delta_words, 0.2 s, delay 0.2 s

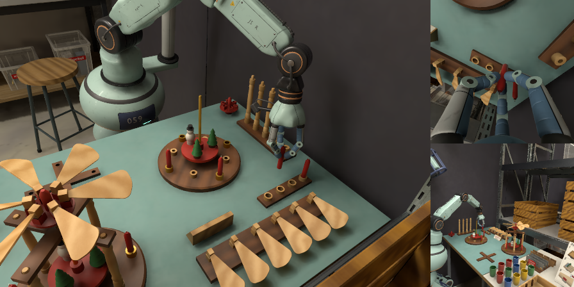R 206 529 640, 2 98 -20, 85 9 51, 9, tips 0 -12 146, 12 6 146, -11 6 147. Base. Camera 1432, 2 62 78, 100 -4 0

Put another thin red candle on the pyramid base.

R left 89 up 8 away 78 tipaway 2 cw 7 close 9t500508496i490495494m510493494 B500500500
